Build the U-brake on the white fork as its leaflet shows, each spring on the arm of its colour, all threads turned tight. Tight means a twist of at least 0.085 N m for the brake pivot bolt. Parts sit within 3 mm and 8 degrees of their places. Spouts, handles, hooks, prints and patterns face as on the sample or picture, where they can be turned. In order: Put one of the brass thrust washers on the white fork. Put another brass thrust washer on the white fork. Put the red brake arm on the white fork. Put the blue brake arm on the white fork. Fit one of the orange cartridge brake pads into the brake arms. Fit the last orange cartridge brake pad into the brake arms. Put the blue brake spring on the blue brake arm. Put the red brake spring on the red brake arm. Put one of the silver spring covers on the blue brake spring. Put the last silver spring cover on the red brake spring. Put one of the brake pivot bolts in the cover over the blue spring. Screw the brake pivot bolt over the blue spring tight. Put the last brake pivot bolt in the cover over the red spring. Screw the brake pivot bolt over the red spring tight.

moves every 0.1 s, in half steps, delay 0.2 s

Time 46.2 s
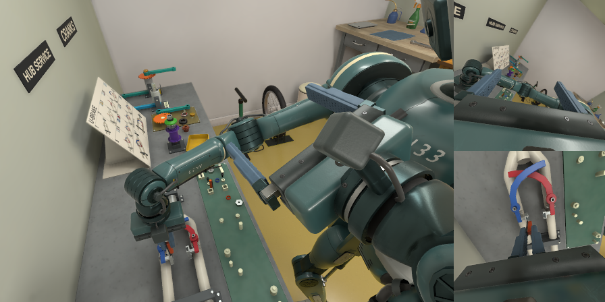C539 R456642329500600499596500529010e508597384 L512540313457507590582462542110e524610252

R498516501
R500518500
R501520502
R500520500
R498516501
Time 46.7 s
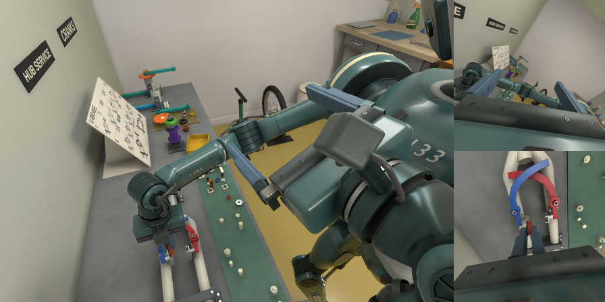C539 R456646330500600499596501530010e508599384 L512540313457507590582462542110e524610252

hold
hold
hold
R499510503
R499518503
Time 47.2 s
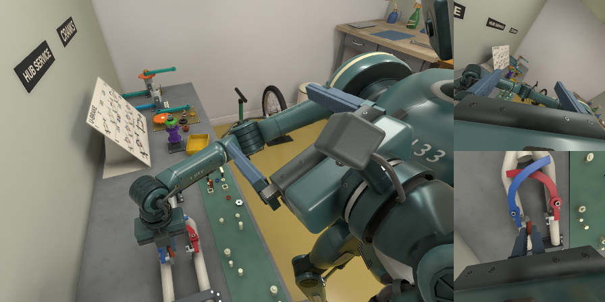C539 R456648330500600499596501530010e509600384 L512540313457507590582462542110e524610252

R499526503
R499530503
R499530503
R499526503
R499520503
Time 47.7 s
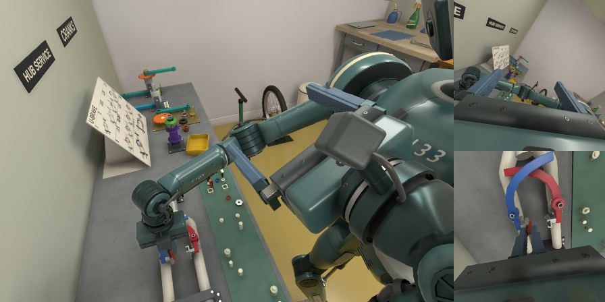C539 R456653330499600499595501530010e509601384 L512540313457507590582462542110e524610252

R499514503
hold
hold
R501504502
R501502502499502498510
R501500502499502498509
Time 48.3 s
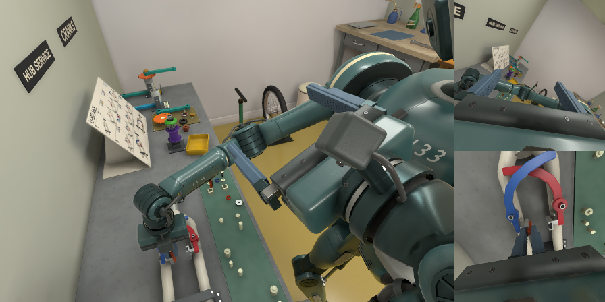C539 R456654330499600499596501530010e510602383 L512540313457507590582462542110e524610252

hold
hold
hold
hold
R500488500
R500474500500496500500
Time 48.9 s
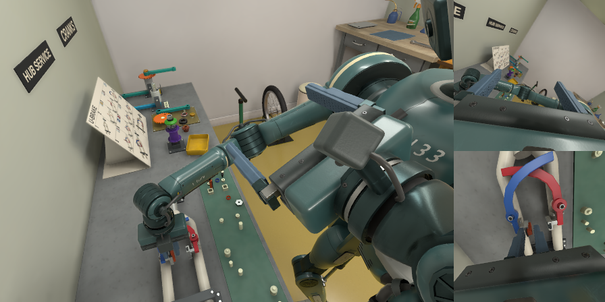C539 R456654330500600499596501529019e510602384 L512540313457507590582462542110e524610252

R499464503500482500500
R500462507502464499500
R506470520502440499500
R512482537500420500500
R518490558499412498500
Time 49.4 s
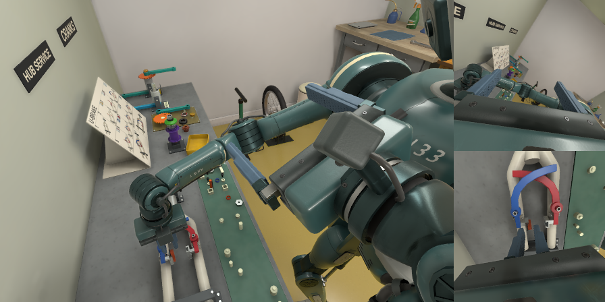C539 R456646332500600499585500552019e508599387 L512540313457507590582462542110e524610252

R524494570501412497506e510506575
R527496583502412499500e517508586
R529496593500412500500
R531498601502414499500
R531500604502414499500
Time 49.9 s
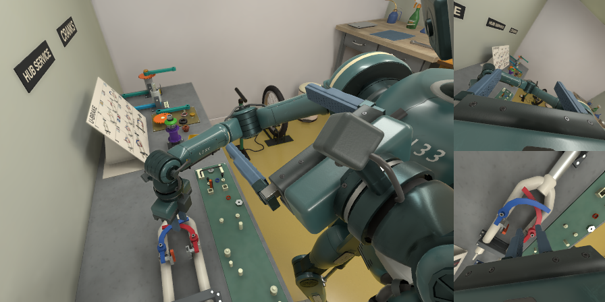C539 R462644352500600499521501598025e511599409 L512540313457507590582462542110e524610252

R531504601501416497500
R532506603501416497500
R532508603500416500500
R531512601500414500500
R529516593500412500500
